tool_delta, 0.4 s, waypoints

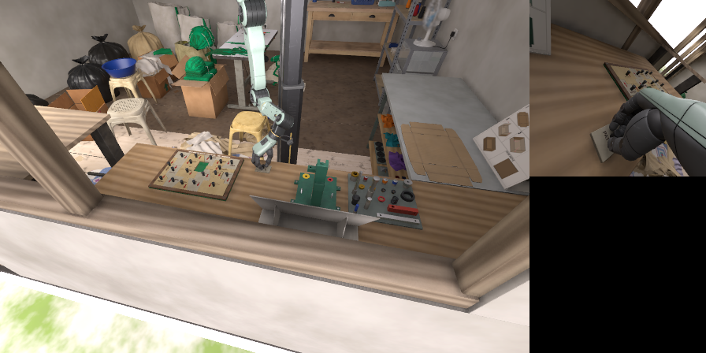R -27 857 954, 0 100 0, -94 0 -34, 12, tips 20 40 149, 31 71 150, 8 71 150, -14 49 79. Base. Camera 886, -2 70 71, 100 2 0

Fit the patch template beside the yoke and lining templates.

R500500501500500500488t500502500i500494499m500494500r500500500 B500500500
